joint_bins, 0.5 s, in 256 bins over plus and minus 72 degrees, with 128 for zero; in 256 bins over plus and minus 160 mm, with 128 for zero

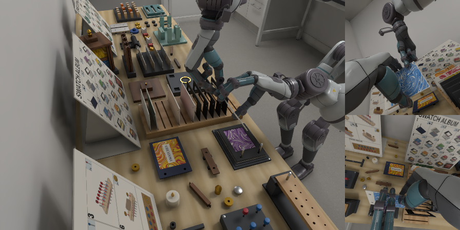R joints 113 9 -67 63 71 -97 82, 864 114 222, -40 39 -83, 76 -37 -53, 0, tips 22 47 153, 25 70 155, 9 56 79. L joints 57 39 -32 115 -12 -39 55, 842 166 182, 81 -13 -57, -56 10 -82, 99, tips 21 2 153, 30 -117 155, 6 -118 154. Torso joints 411. Base. Camera 1245 590 650, -33 -66 -67, -89 45 -1

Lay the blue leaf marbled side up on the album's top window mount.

129 129 129 129 128 127 127 1 128 128 128 128 129 127 128 128 128 127 129 128 129 129 128 128 179 128 128 128 128 128 128 128 128 128 128 128 128 128
